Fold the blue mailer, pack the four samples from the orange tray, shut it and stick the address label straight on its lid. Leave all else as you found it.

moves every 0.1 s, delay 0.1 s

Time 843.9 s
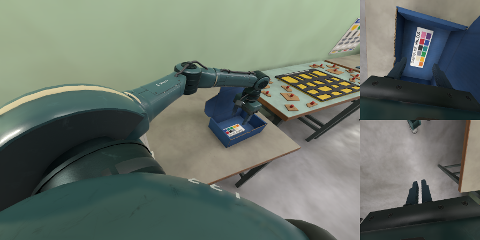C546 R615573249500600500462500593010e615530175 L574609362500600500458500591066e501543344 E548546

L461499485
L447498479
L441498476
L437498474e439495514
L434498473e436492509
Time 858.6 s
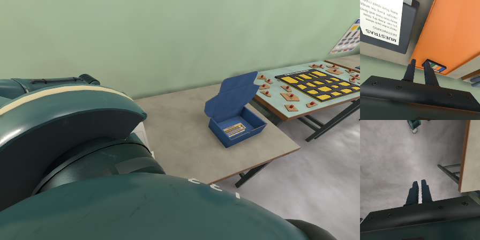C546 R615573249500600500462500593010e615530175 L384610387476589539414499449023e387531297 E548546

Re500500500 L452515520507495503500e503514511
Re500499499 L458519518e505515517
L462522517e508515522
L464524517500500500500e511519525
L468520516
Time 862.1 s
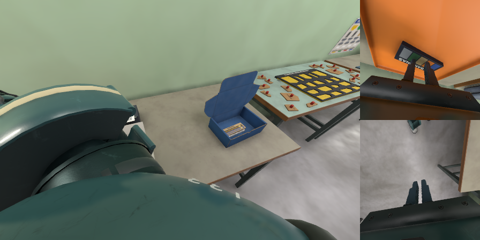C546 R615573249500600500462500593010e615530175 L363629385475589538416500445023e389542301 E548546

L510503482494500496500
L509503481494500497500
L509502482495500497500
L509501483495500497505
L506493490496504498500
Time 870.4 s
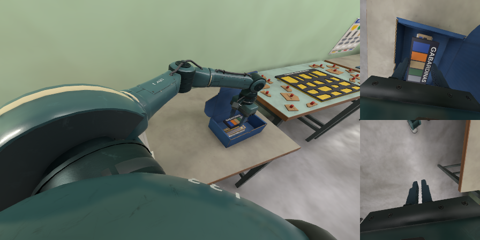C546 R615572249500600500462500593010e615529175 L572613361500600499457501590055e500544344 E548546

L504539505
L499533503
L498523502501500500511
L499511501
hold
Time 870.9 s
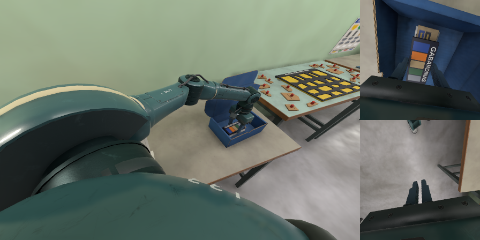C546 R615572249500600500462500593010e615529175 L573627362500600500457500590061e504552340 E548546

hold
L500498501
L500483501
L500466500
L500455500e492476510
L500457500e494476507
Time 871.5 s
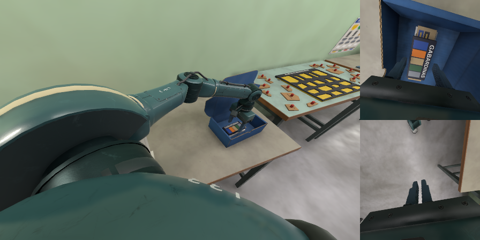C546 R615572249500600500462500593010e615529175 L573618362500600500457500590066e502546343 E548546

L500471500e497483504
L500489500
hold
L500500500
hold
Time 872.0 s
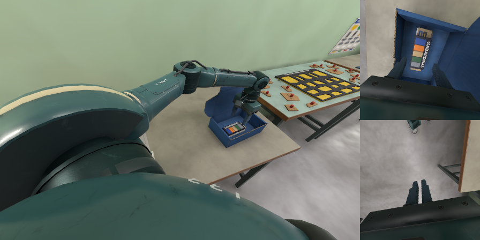C546 R615573249500600500462500593010e615530175 L573609362500600500457500590066e501542344 E548546

L498500499
L481499493
L461499485
L446498479500499500500
L439498475e439495519
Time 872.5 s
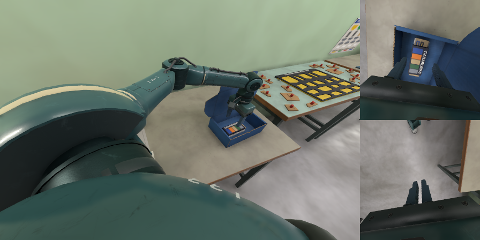C546 R615573249500600500462500593010e615529175 L563608358500600500457500590066e492542348 E548546

L436498474499498501500e436492514
L434498474e438493508
L432498476499498501500
L431498481499497501500
L430499491498496502500
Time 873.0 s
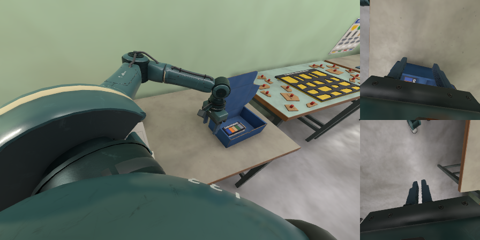C546 R615573249500600500462500593010e615530175 L526607345500600500454500589066e453539354 E548546

L430499504498495502500
L432500516498493502500
L435500526498491502500
L437500531498490503503
L436500531498490503500
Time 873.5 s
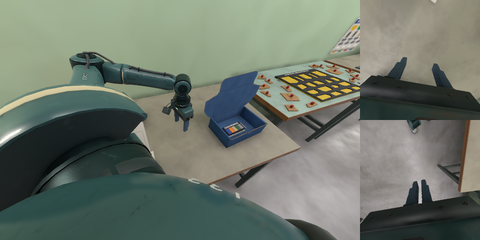C546 R615573249500600500462500593010e615530175 L495607352498600497444501583066e426537345 E548546

L434500526498489502503
L433500519498488502500
Re500499500 L432500511498488503504e464496463
L431500505498488503500e466498461
L430500499498488503503e469498458
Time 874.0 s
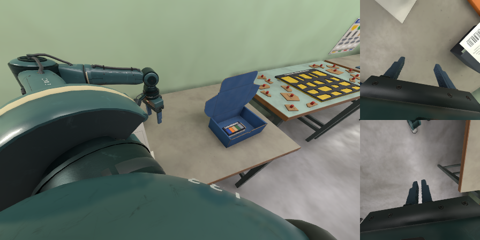C546 R615572249500600500462500593010e615529175 L460607362495600493428502570076e404533328 E548546

L430500495498488502500
L432501491498489502500
L434501489498490502500
L436501487498491502500e485493461
L436501485498492503500e488494463
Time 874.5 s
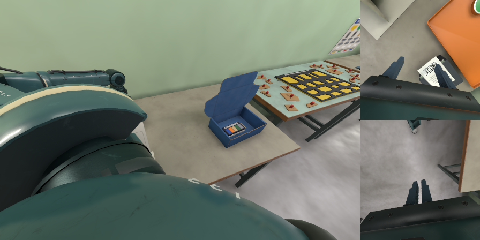C546 R615573249500600500462500593010e615529175 L425608358494599488416502554079e390531306 E548546

L437501483499492502500e491496466
L437502482499492502500e493497469
L439504483499493502500
L444508484499495502500
L450511485499496501500
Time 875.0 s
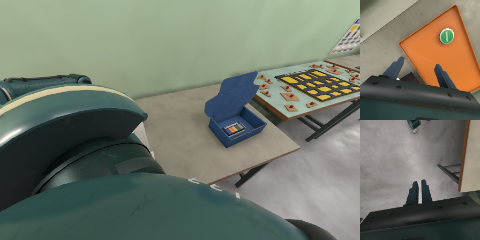C546 R615573249500600500462500593010e615529175 L392609349493599485409500542079e386529288 E548546

L456515485
L459518486e499509491
L459519486e499511491
L467515489e499511494
L482507494
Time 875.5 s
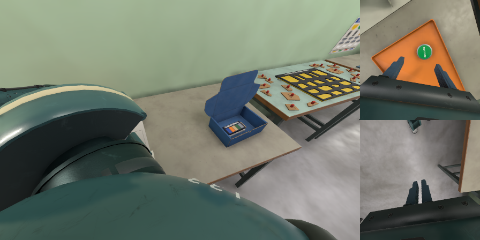C546 R615572249500600500462500593010e615529175 L368618341493598484408500540079e385532282 E548546

hold
hold
hold
L499513498500500500495
L499526495500500500493
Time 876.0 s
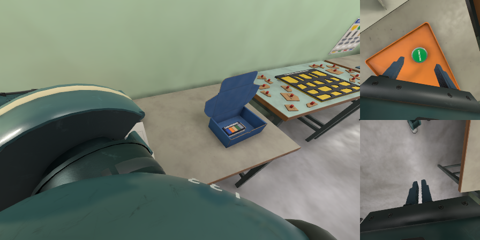C546 R615573249500600500462500593010e615529175 L367619340493598484408500540079e385533282 E548546

L499529494
L498523496
L498518497
L499515497
L500510498
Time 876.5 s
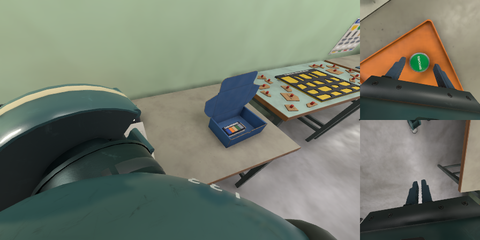C546 R615573249500600500462500593010e615529175 L366632338493598484408500540072e385539284 E548546

hold
L500500500
L500499500500500500487
hold
L500500500
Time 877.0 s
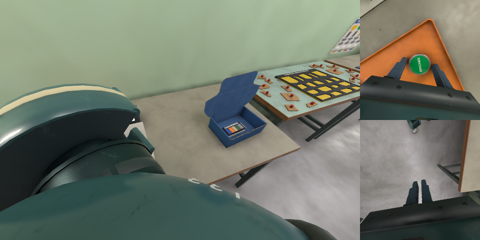C546 R615573249500600500462500593010e615529175 L366633338493598484408500540062e385540284 E548546

hold
L500500500500500500487
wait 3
L500500500500500500493
hold
L500498501500500500504
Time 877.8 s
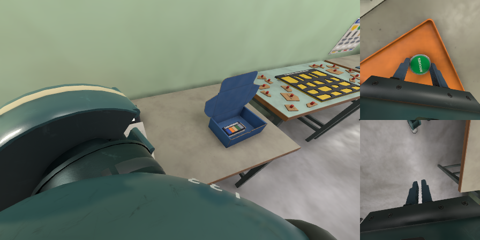C546 R615573249500600500462500593010e615529175 L366633338493598484408500540051e385540284 E548546

L502489502
L504480503
L505474504
L504475504
L503484503
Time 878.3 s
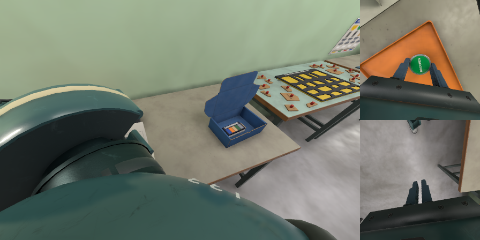C546 R615573249500600500462500593010e615529175 L368625339493598484408500540052e385536283 E548546

hold
hold
hold
hold
L516489507
L533479513
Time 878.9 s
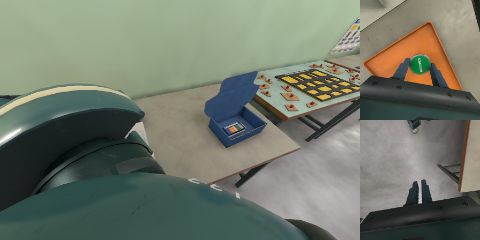C546 R615573249500600500462500593010e615529175 L368622340493598484408500540052e385533283 E548546

L542473517e501488505
L542474516e501493506
L545477517500501499500
L550482516500502499500
L559489516500503500500
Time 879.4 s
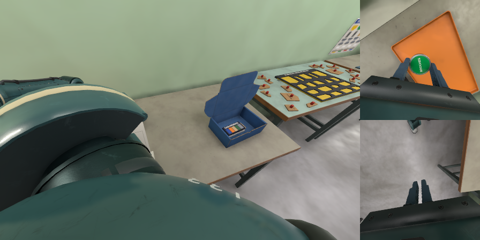C546 R615573249500600500462500593010e615529175 L391609348493599484409500541052e386529286 E548546

L565496515500505500500e505503528
L569500515501506499500e508506534
L568500515501506499500e511506538
L568500513501506499500e514508541
L570500512501506499500e519509545
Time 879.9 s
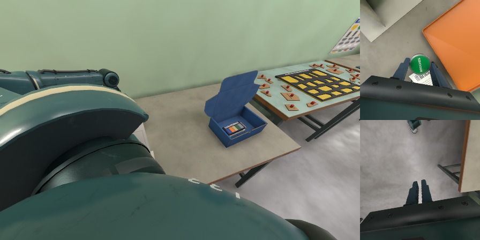C546 R615572249500600500462500593010e615529175 L425606356492599486413500549052e389529302 E548546

L569500510501507499500e523509546
L570500509501508499500
L569500506501508498500
L570501501501508498500
L569500494501508499500
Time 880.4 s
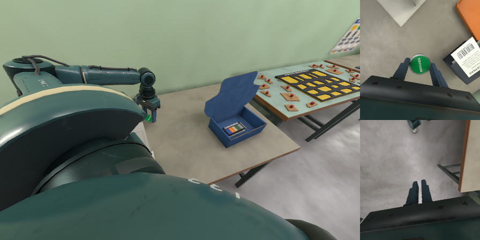C546 R615573249500600500462500593010e615529175 L461607361492599489420500560052e402534326 E548546

L569500487501507499500
L566500479501507499500
L563500473500507499500
L562500469500506499500
L562500471501506499500e556503524
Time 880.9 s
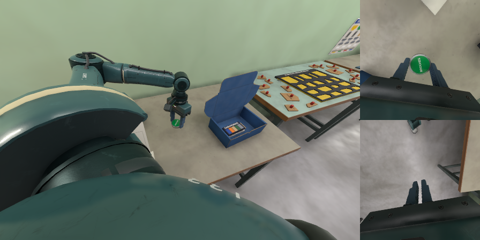C546 R615573249500600500462500593010e615529175 L496607351491599491429500570052e425537345 E548546

L564500479501505499500e561502520
L566499490501504499500
L565501501500503499500
L565502512
L563501520500501499500
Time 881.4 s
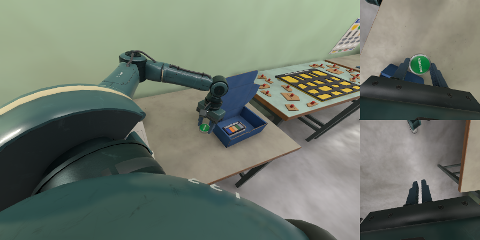C546 R615572249500600500462500593010e615529175 L530607345491599493434500575052e457539354 E548546

L562501524
L561502525501501499500e560502487
L559504525
L551510522501501499500
L539520518
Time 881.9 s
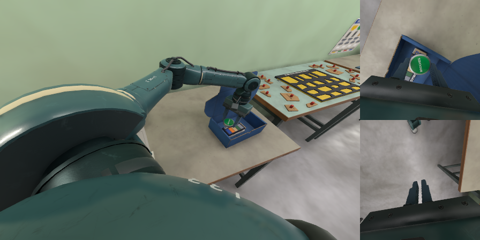C546 R615573249500600500462500593010e615529175 L562609356491599493435500576052e490542349 E548546

L522530512
L507535506
L499531503
L499521502500500500511
L499510501
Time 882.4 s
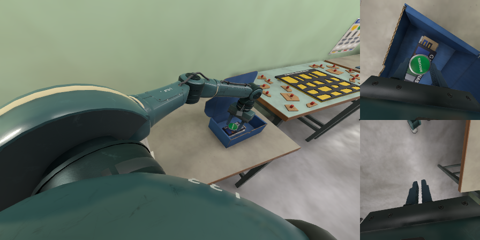C546 R615573249500600500462500593010e615529175 L570623360492599493436500576052e505550340 E548546

L499504500
hold
L500497501
L500480501
L500463499500502499500e491479511
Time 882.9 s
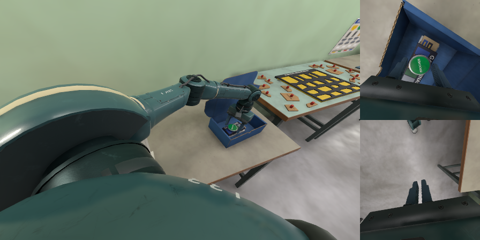C546 R615573249500600500462500593010e615529175 L570624360492599493435500576063e505551339 E548546

L496458489500508499500e484474515
L492463477500516499500
L489472465500526498500
L486479455499534498500
L485483450499538498500
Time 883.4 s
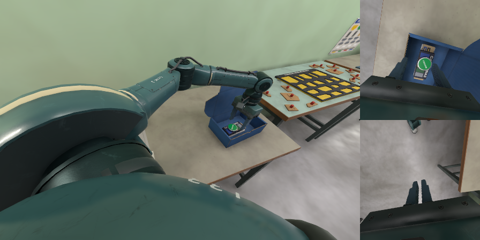C546 R615573249500600500462500593010e615529175 L566605349493600496459501591063e497541346 E548546

L485483449499539497497
L485483448499539497497e492490504
L484484448499539498500e496490502
L485484449499539498500e501490500
L486484449499539498500
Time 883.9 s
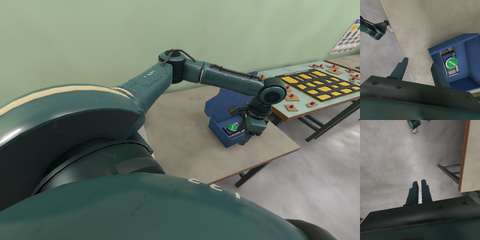C546 R615573249500600500462500593010e615529175 L558596320497600500534501594060e490535349 E548546

L485484449499538497500
L486484452499536497500
L491490469499523499500
hold
L500500499
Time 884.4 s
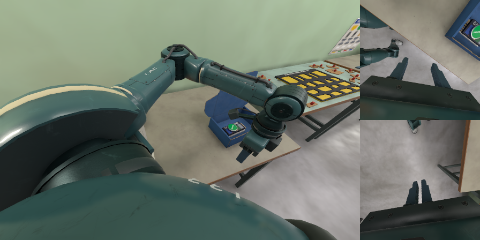C546 R615573249500600500462500593010e615529175 L552589302500600500574500567060e493533348 E548546

L500500501500500500500
L500500500
hold
B501498503
B503496507
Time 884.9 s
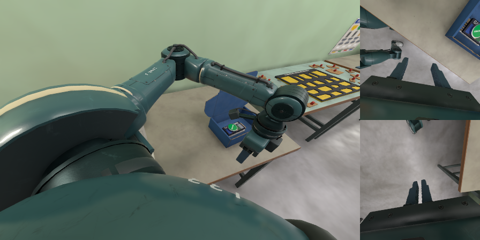C546 R615573249500600500462500593010e615529175 L552589302500600500574500567060e493533348 E548546

B505493512
B507489517
B509486522
B510483527
B512481532
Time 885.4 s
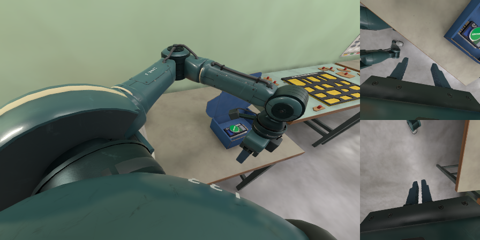C546 R615573249500600500462500593010e614529174 L552589302500600500574500567060e494533349 E548546

B514478537
B517476541
B518473544
B519471548
B521469551
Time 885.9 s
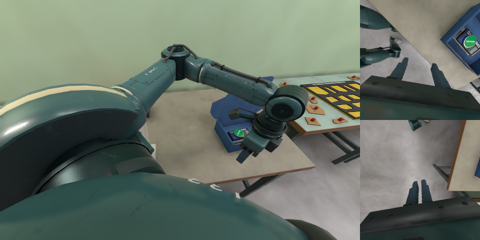C546 R615573249500600500462500593010e612529173 L552590302500600500574500567060e494533349 E548546

B523467555
B524466558
B524465560
B525463563
B526462564
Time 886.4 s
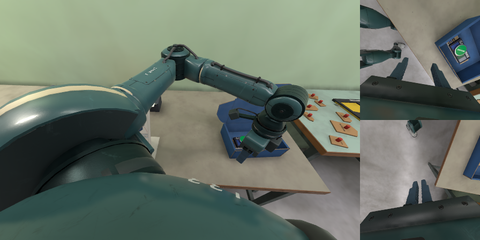C546 R615573249500600500462500593010e612529173 L552589302500600500574500567060e494533349 E548546

B527461566
B528460566
B528460567
B528460567
B528461568
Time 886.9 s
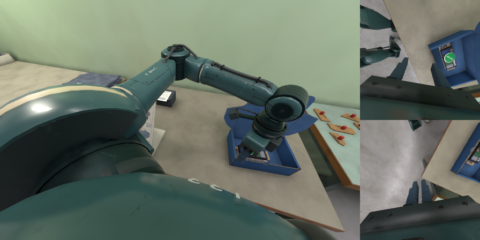C546 R615573249500600500462500593010e611529173 L552589302500600500574500567060e494533349 E548546

B528461567
B527461566
B526462564
B525463562
B524465559
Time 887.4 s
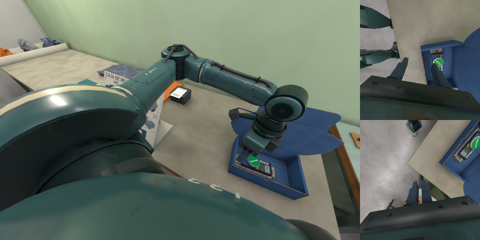C546 R615573249500600500462500593010e612529173 L552589302500600500574500567060e494533349 E548546

B524466558
B522468554
B521469551
B519471547
B518473544
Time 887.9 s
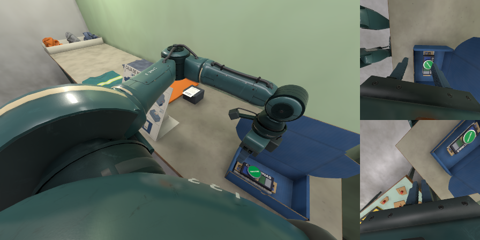C546 R615573249500600500462500593010e612529173 L552589302500600500574500567060e494533349 E548546

B516476540
B514479536
B512482531
B510484526
B508487521
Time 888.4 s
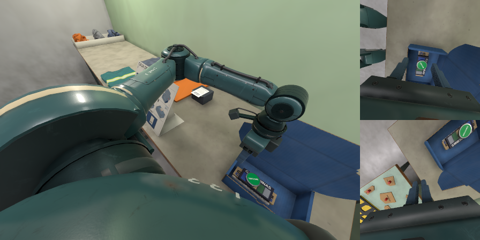C546 R615573249500600500462500593010e613529174 L552590302500600500574500567060e493533348 E548546

B506490517
B504493511
B502496506
hold
hold
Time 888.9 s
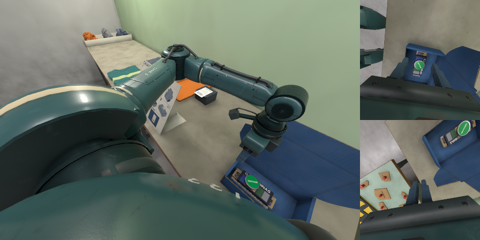C546 R615573249500600500462500593010e615529175 L552590302500600500574500567060e493533348 E548546

hold
hold
hold
E492500
E469500
E435500
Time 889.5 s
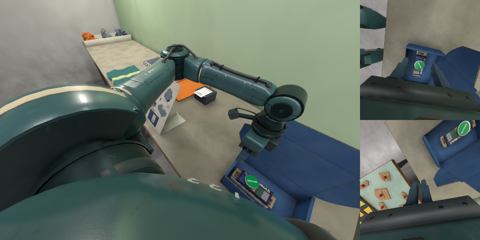C546 R614573250500600500461500592010e616529176 L551589302500600500573500568060e492533348 E547546

E402500
E380500
E374500
E387500
E416500
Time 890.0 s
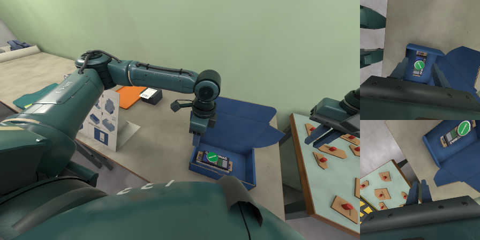C546 R589573307500600500420500560010e627529243 L508589320500600500529500596060e434533330 E517546

hold
hold
hold
hold
hold
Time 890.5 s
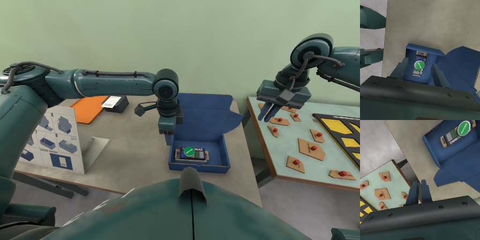C546 R570573325500600500409500541010e621529272 L488589320500600500506500600060e413533313 E504546

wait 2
R500502500 L500502500
R500508500e500508500 L500508500e500508500
R500517500e500517500 L500517500e500517500
R500524500e500523500 L500524500e500523500
R500526500e500523500 L500526500e500524500
R500524500e500522500 L500524500e500523500
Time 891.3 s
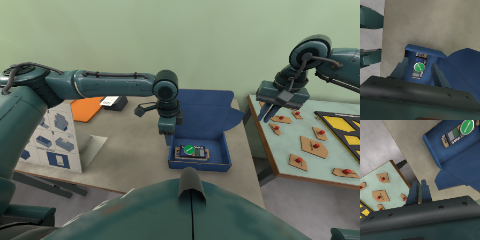C546 R570573325500600500409500541010e621529272 L488590320500600500506500600060e413533313 E504546

R500520500e500521500 L500520500e500521500
R500513500e500518500 L500514500e500517500
R500505500
L500500500
hold
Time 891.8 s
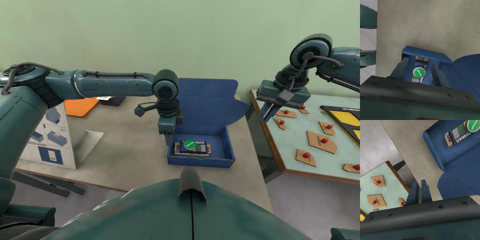C546 R570573325500600500409500541010e621529272 L488590320500600500506500600060e413533313 E504546

hold
hold
R503503499498510505503 L500503501500500500507
R506504499497520511505 L500505501500500500513
R508505499497525513500 L500506502
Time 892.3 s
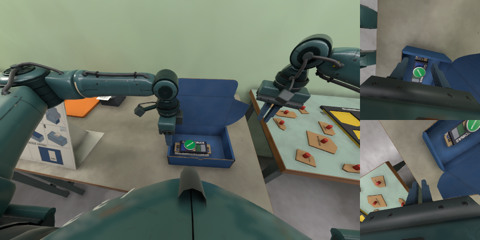C546 R570574325496600498413497549015e623530270 L488590321500600500506500600068e413534313 E504546

R507504499497526513500 L500506502500500500507
R507504500496525513500 L500506502
R507504501496525514504 L500506502500500500506
R506504503497525513500 L500506502
R505504506497525513500 L500507502500500500506
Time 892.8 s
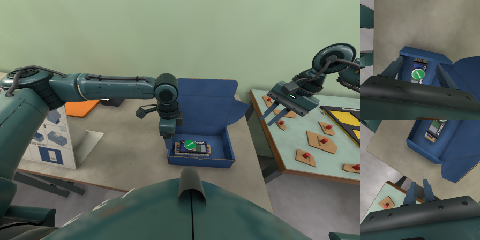C546 R573576325473596499442485580019e626533262 L488593321500600500506500600085e413535313 E504546

R503504509496525513500 L500507502
R502504512496525513500 L500508502
R501503516497525513500 L500509502
R500503519497525513500 L500509501
R499503523497525513500 L500509500
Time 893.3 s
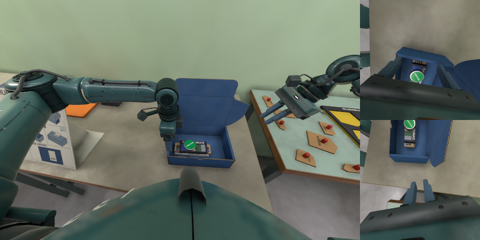C546 R575577330453588509487483598019e629536256 L488597323500600500506500600091e414537313 E504546

R498504525497525513500 L500509500500500500503
R497504527497525513500e500500502 L500509500
R497504527496525513500 L500509500
R498503528497525513500 L500511500
R498504526497523512500 L500514500
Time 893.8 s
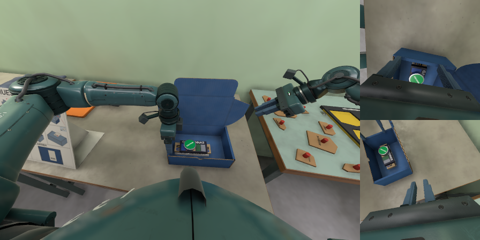C546 R574579345442575530539494592019e628537257 L488600323500600501506499600094e414539313 E504546

R499503517498515508500
R500502507
hold
hold
hold
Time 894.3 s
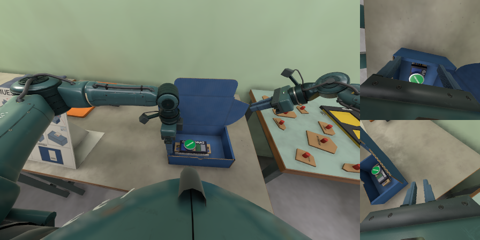C546 R573580351441571539555500584019e628538258 L488600323499600501506500600094e414539314 E504546

hold
R500500503
hold
R500500503
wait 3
R487501502500500500504
